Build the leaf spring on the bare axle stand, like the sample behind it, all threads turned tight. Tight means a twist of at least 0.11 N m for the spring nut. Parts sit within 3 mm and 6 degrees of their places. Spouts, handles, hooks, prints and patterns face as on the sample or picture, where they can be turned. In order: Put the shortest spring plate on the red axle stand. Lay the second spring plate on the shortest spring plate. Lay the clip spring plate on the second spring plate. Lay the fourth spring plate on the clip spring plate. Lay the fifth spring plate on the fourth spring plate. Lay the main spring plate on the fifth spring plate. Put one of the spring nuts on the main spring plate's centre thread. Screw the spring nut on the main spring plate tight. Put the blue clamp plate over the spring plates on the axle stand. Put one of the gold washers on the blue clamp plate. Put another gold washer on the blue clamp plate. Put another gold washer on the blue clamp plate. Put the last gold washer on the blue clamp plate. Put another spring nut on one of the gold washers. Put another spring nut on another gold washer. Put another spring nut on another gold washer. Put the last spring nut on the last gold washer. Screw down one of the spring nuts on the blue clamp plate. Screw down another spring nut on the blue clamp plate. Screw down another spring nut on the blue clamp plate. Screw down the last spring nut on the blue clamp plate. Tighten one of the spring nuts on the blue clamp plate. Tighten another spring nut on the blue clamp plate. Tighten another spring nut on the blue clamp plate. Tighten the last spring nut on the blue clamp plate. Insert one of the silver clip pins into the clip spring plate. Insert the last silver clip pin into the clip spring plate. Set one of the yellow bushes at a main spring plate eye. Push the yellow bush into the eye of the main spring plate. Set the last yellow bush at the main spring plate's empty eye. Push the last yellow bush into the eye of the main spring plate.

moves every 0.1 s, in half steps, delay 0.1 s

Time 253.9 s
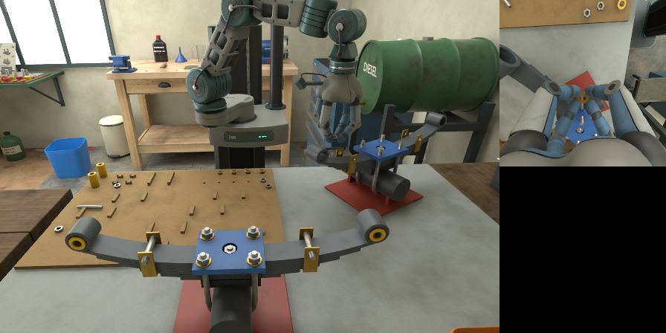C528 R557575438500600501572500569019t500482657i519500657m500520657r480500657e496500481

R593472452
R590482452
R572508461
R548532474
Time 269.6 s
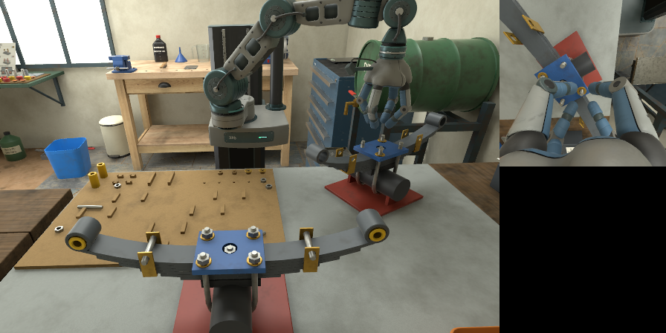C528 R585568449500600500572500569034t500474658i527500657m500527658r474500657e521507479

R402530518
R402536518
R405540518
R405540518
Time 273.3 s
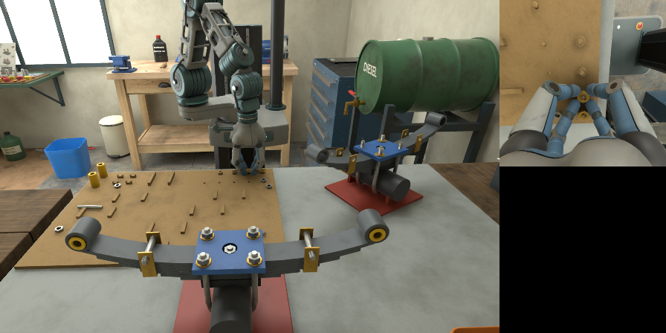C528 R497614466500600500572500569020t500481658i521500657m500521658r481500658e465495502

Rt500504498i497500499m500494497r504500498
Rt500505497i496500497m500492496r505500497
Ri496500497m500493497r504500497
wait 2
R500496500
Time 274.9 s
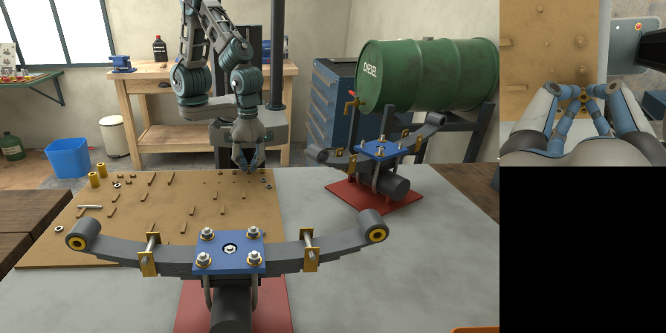C528 R497610466500600500572500569019t500482658i520500657m500520658r482500657e464493504

R549456483
R574452474
R588454467
R596456464
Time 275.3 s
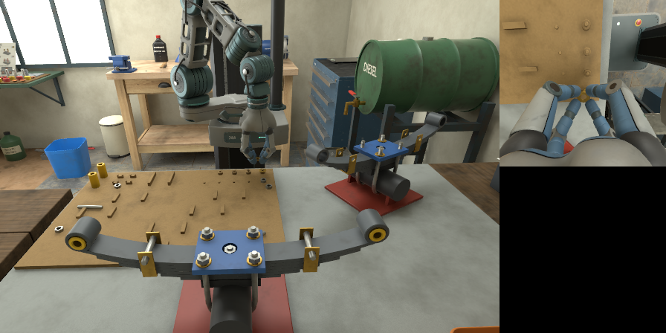C528 R507601463500600500572500569019t500482658i520500657m500520658r482500657e465493503

R599456465
R599456465
R597458466
R599458465
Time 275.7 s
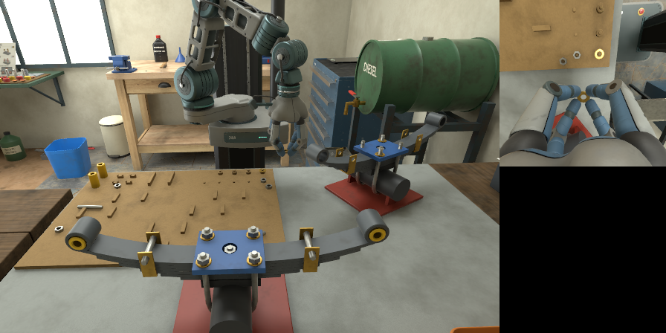C528 R528591455500600500572500569019t500482658i520500657m500520658r482500657e476495495

R599456465
R599456465e568524461
R597458466e572532461
R597458466e576530463
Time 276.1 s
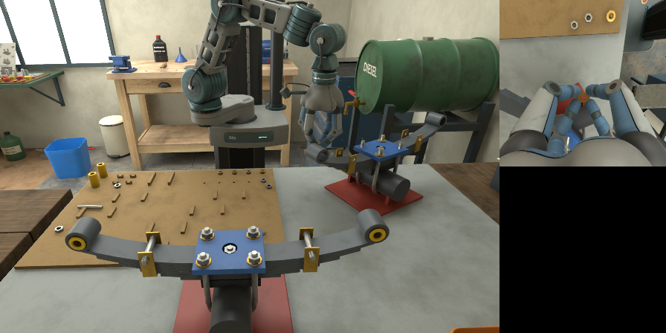C528 R549582447500600500572500569019t500482658i520500657m500520658r482500657e491499486

R594462465
R585476469
R569492477
R539504487
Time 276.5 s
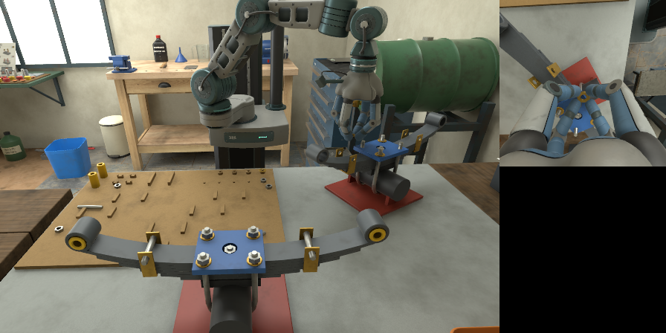C528 R569574440500600501572500569019t500482658i520500657m500520658r482500657e507505478

R516512495
hold
hold
hold
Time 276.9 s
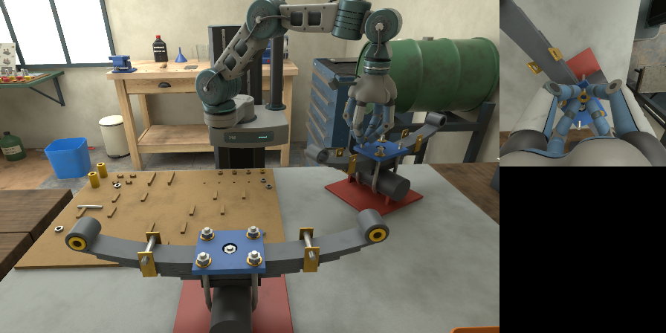C528 R574576438500600500572500569019t500482658i520500657m500520658r482500657e513507476

hold
hold
R500508500
R500516500
R500518500
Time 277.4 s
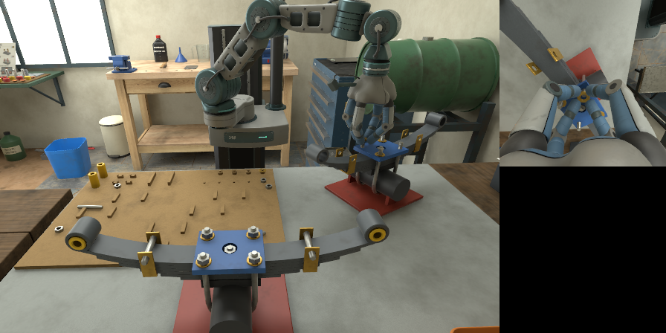C528 R574577438500600500572500569019t500482658i520500657m500520658r482500657e512507476

R498516501
hold
hold
Ri495500498m500498499
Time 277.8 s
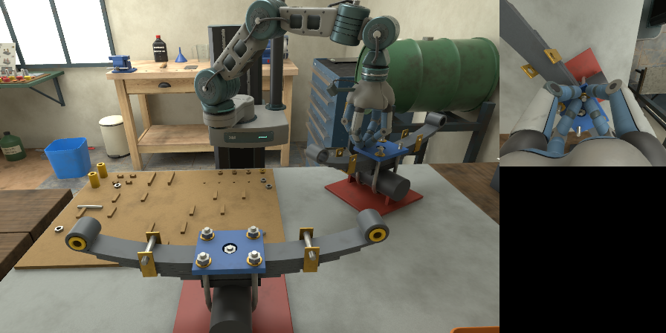C528 R574579438500600500572500569013t500484657i520500657m500516656r485500656e512508476

Rm500499500
Rt500502500i496500499
Rt500501500i499500500
Rt500499500i502500500m500501500r499500500
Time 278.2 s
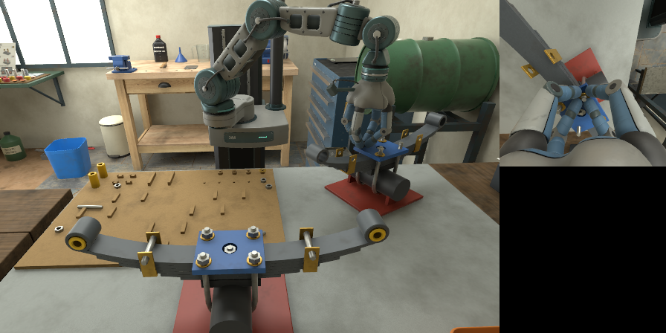C528 R574579438500600500572500569013t500484657i520500657m500516657r485500656e512508476

Rt500497500i504500500m500503500r496500501
Rt500495500i505500500m500506500r494500501
Rt500490500i508500500m500509501r491500501
R500500500t500493500i503500500r492500501
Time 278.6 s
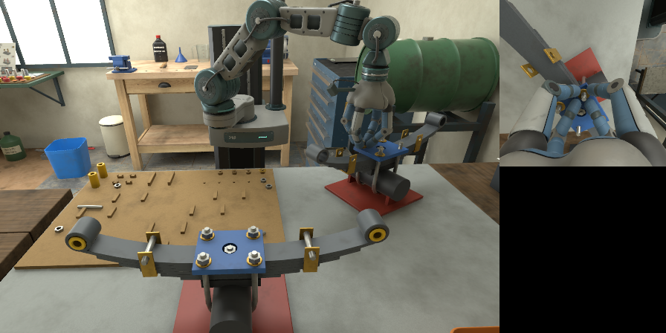C528 R574579438500600500572500569020t500480658i524500657m500519657r482500656e512508476

Rm500506501r494500501
Rt500499500m500503500
Rr498500500
R500498500
R500488500r499500500
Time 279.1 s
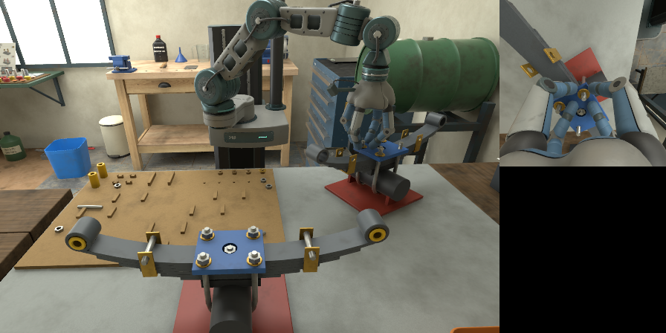C528 R574579438500600500572500569033t500474658i526500657m500526657r475500657e512508476

R500478500
R500474500
R500478500
R500486500
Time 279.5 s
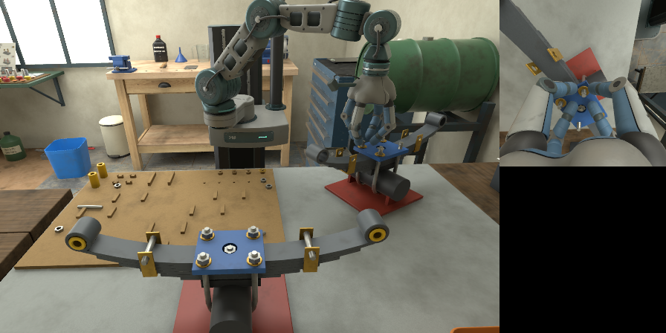C528 R574576438500600500572500569033t500474658i526500657m500526657r474500657e512507476

hold
hold
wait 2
R500494500
R496484500
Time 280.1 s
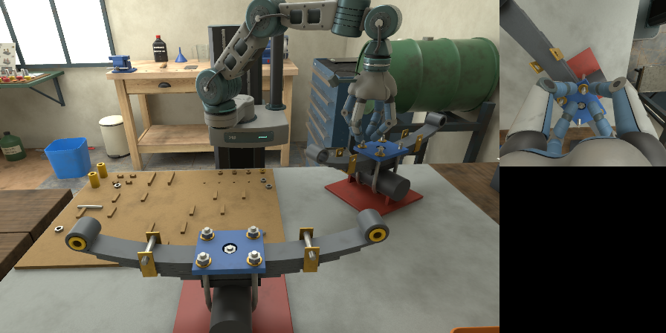C528 R574574438500600500572500569033t500474658i526500657m500526657r474500657e512506476

R481474507
R463472517
R438494526
R421524532
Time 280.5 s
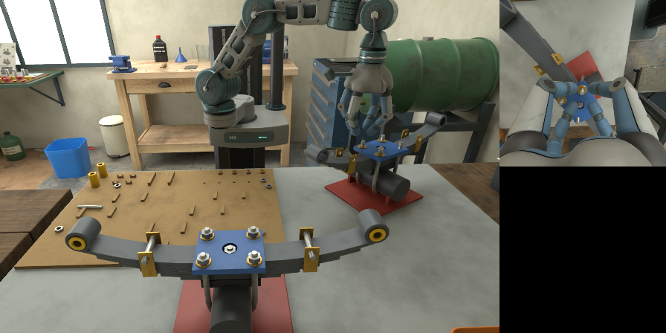C528 R570569440500600500572500569033t500474658i526500657m500526657r474500657e508504478

R414542536
R414548536
R414552536
R414552536
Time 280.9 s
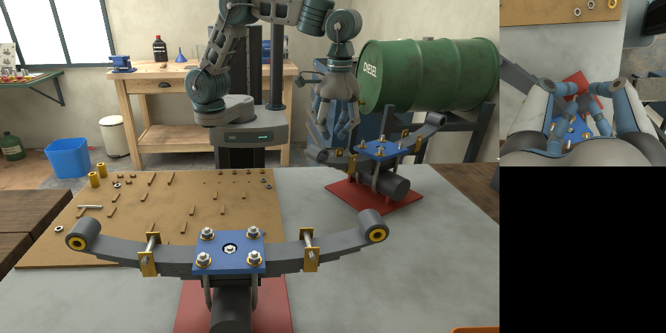C528 R550578448500600500572500569033t500474658i526500657m500526657r474500657e489497488

R414550536
R416550535
R416550535
R416550535e450494537
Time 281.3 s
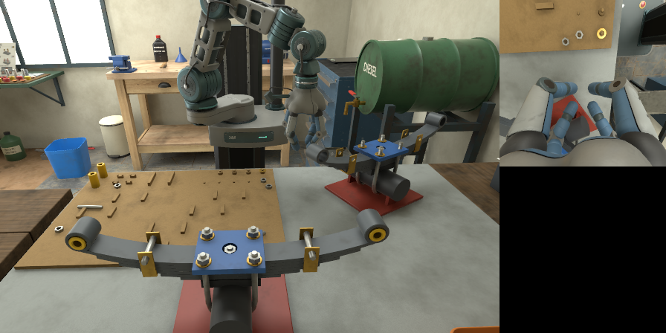C528 R532590456500600500572500569033t500474658i526500657m500526657r474500657e477494496

R416550535e454498536
R420548535
R431540530
R446532523
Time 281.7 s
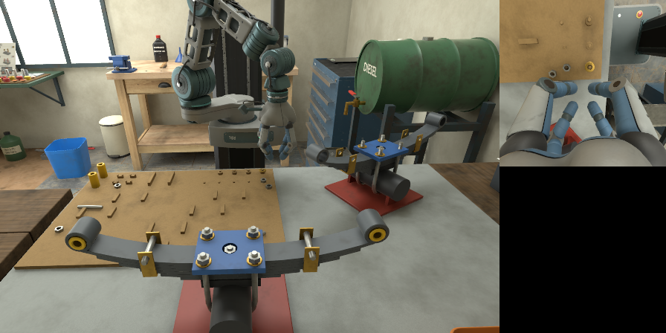C528 R516599463500600500572500569033t500474658i526500657m500526657r474500657e470494501

R464520514
R481512507
hold
hold
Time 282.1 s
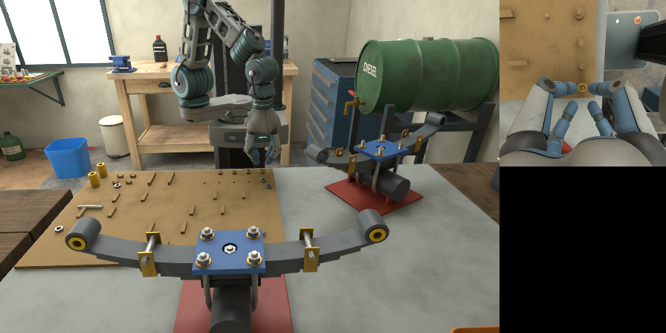C528 R508604467500600500572500569033t500474658i526500657m500526657r474500657e466493504

hold
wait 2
R501522497
R503544498
R503548498
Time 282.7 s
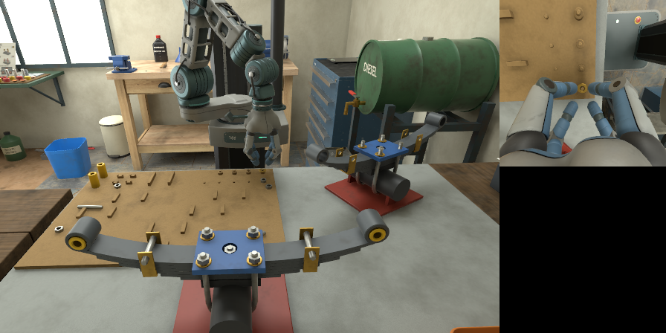C528 R508606467500600500572500569033t500474658i526500657m500526657r474500657e467494503

R500538500
R498522501
hold
hold
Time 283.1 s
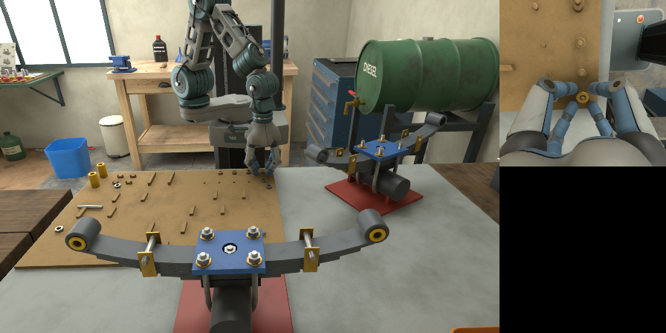C528 R508614466500600500572500569033t500474657i526500657m500526657r474500657e471496499

Rt500504500i496500500m500496500r504500500
hold
Rt500505500m500496500r504500500
Rt500505500i496500500m500496500r504500500
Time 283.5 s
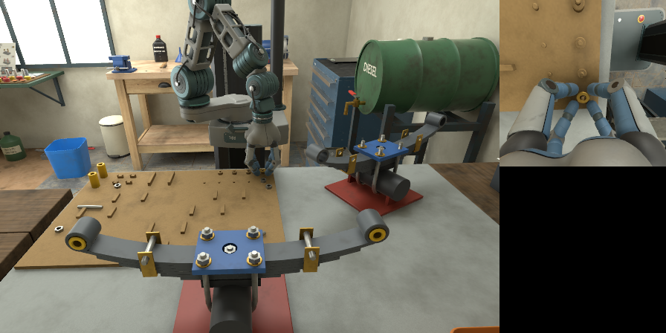C528 R508614466500600500572500569027t500477657i523500657m500523657r477500657e471496499

Rt500505500i496500500m500496500r504500500
Rt500505500m500496500r504500500
Rt500501500i496500500m500498500r504500500
Rt500501499i499500499r501500499
Rt500503498i496500498m500495498r504500498
hold
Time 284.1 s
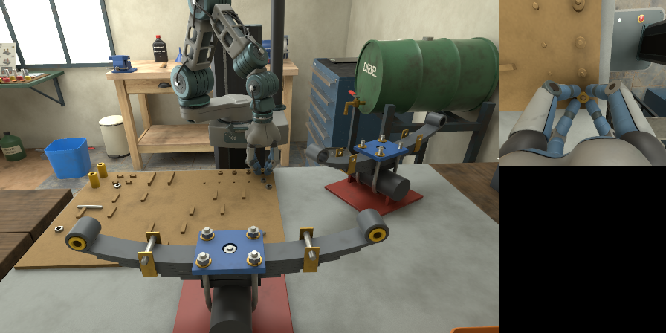C528 R508614466500600500572500569020t500481657i520500657m500520658r480500658e471496499

R500502500
hold
hold
R500494500
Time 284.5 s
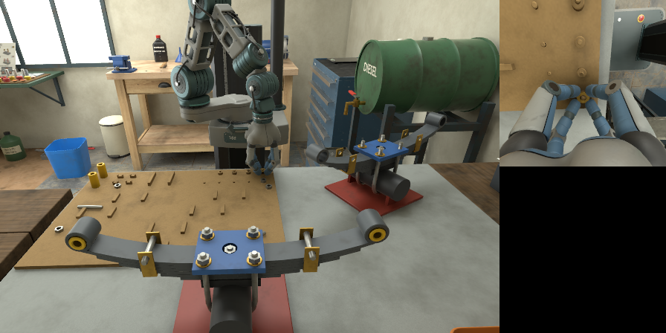C528 R508614467500600500572500569019t500481657i520500657m500520657r481500657e471496499

R500488500
R500484500
R500482500
R500488500
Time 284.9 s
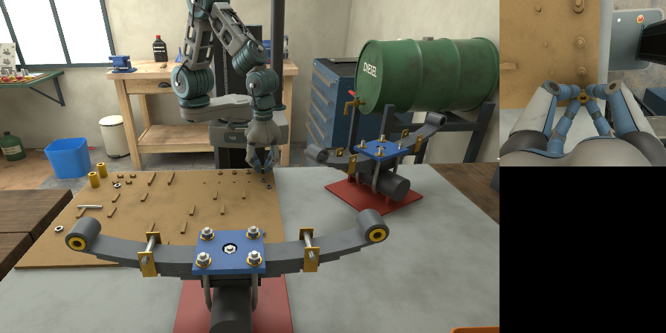C528 R508611467500600500572500569020t500481657i520500657m500520657r481500657e470495501

hold
hold
R507496500
R516488499
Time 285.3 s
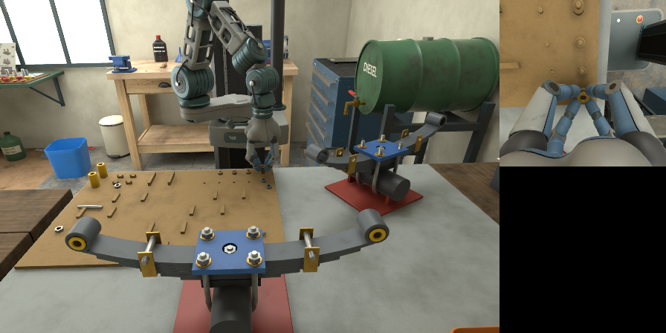C528 R508610467500600500572500569020t500481657i520500657m500520657r481500657e470495501

R536476496
R554466496
R573454496
R585446495
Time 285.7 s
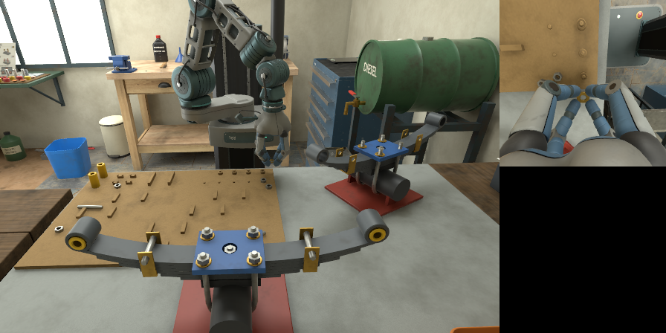C528 R517604466500600500572500569020t500481657i520500657m500520657r481500657e472494500

R591442494
R591442494
R592444491e546512482
R592444488
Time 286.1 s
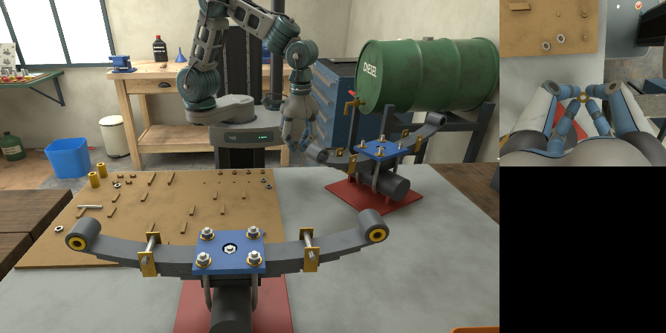C528 R537592464500600500572500569020t500481657i520500657m500520657r481500657e479494497

R592446484
R595450477
R595454470
R593456464
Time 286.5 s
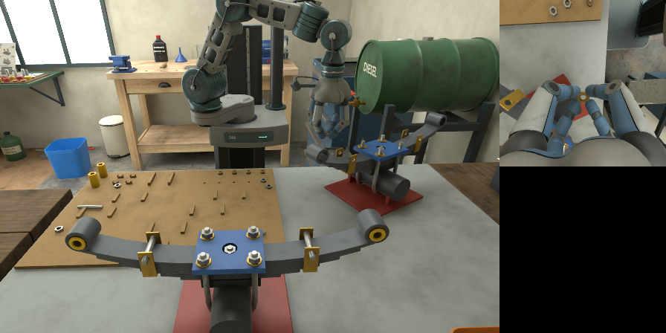C528 R557580460500600500572500569020t500481657i520500657m500520657r481500657e491498491

R592462458
R592466450
R589470443
R587476439
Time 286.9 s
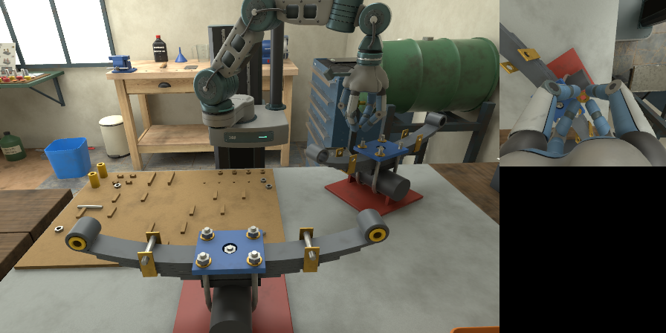C528 R576572451500600501572500569020t500481657i520500657m500520657r481500657e509503483

R585484436
R580496439
R562518453
R543536470
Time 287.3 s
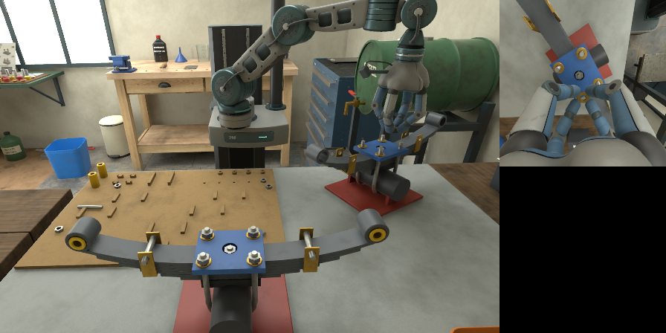C528 R594570438499600500572500569020t500481657i520500657m500520657r481500657e529511473

R518534484
R505522492e504502500
R499510498e502492503
hold
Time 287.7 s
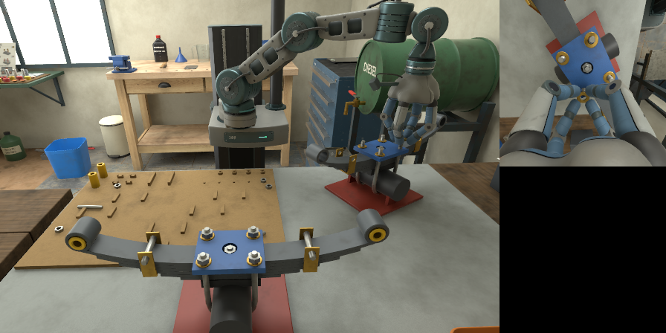C528 R597576435500600500572500569020t500481657i520500657m500520657r481500657e535515471

hold
hold
hold
hold
R499508503
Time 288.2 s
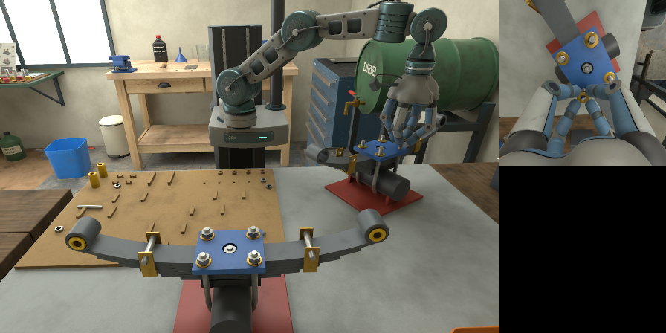C528 R597576435500600500572500569020t500481657i520500657m500520657r481500657e535514471

R499514503m501495497
R498516501
R500516500
R500510500
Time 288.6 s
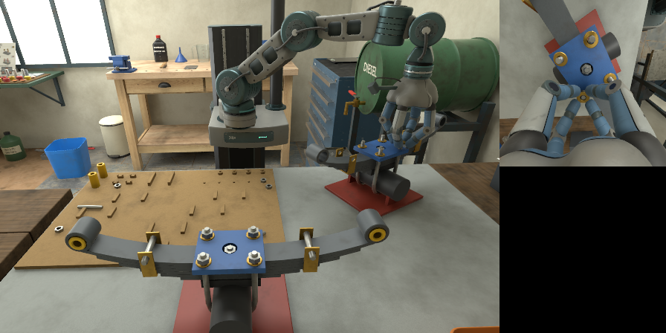C528 R597578435500600500572500569019t500481657i520500657m500520657r481500657e535515472

hold
hold
Rt500502500m501497499r503500499
Rt500501500i499500500m500499500r501500500
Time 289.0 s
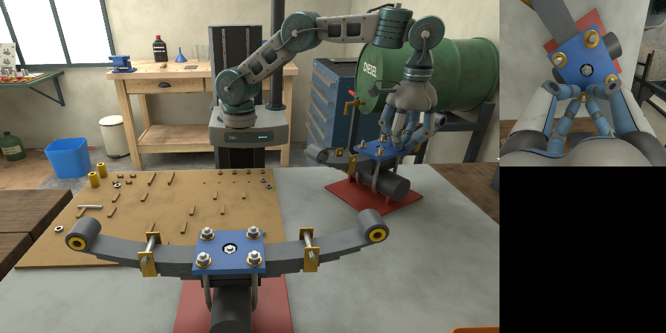C528 R597579435500600500572500569019t500481657i520500657m500520657r481500657e535515472

Rt500499500i501500500m500501500r499500500
Rt500497500i503500500m500503500r497500500
Rt500495500i505500500m500505500r495500500
Rt500494500i506500500m500506500r494500500
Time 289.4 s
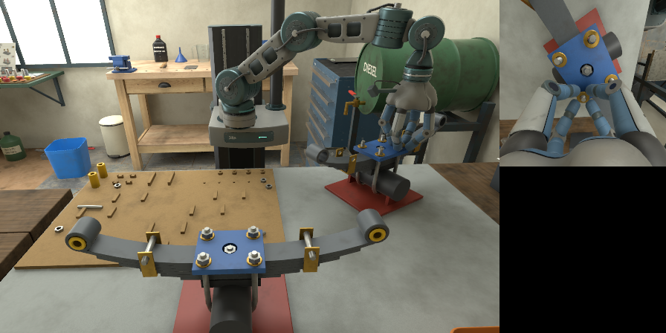C528 R597579435500600500572500569023t500479658i522500657m500522657r479500657e535515472

Ri504500500m500504500
hold
R500498500
R500488500
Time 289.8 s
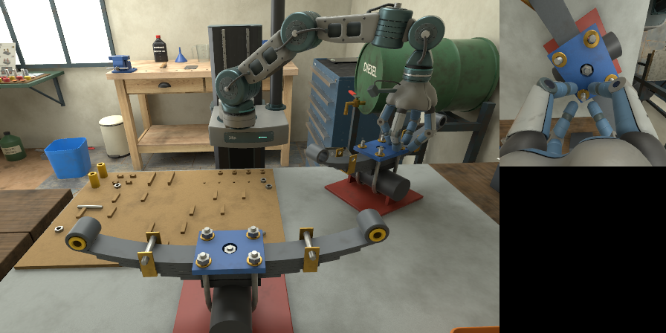C528 R597579435500600500572500569033t500474658i526500657m500526657r474500657e535515472

R500478500
R498474501
R498478501
R500486500
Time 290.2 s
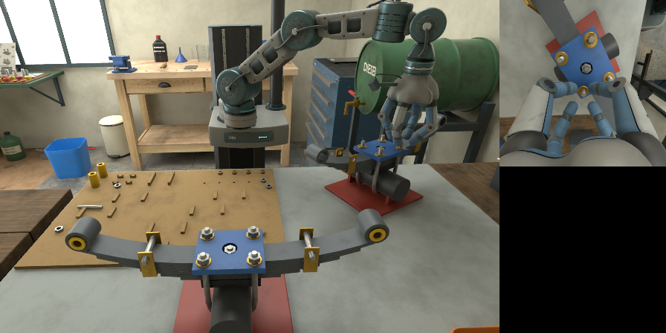C528 R597575435500600500572500569033t500474658i526500657m500526657r474500657e535514472

hold
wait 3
Rt500496501i505500502m500503502r495500502
Rt500480505i526500506m500519506r480500505
Rt500456506i555500503m500543506r434500500
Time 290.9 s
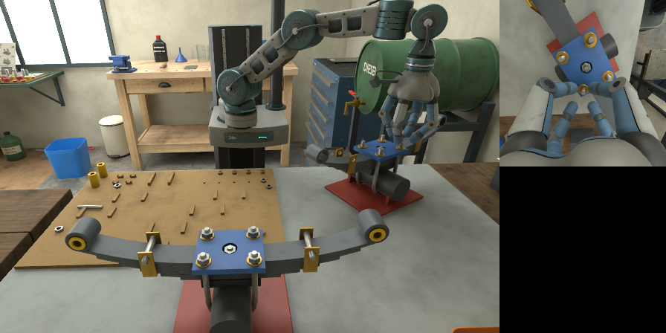C528 R597574435500600500572500569034t500473658i527500657m500527657r473500658e535514472

Rt500447501i578500490m500558500r422500490
Rt500453495i568500482m500551495r431500483
Rt500471493i544500482r461500483
Ri519500489r482500489
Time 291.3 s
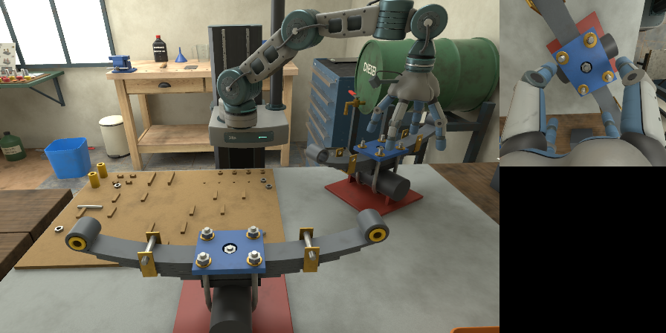C528 R597574435500600500572500569139t500420662i597500656m500578662r402500655e535514472

Ri513500490m500506498r486500490
Rt500499500i510500491r489500491
R500494500499500498500t500513500m500489499
R498484501496500493500t500513500m500488500
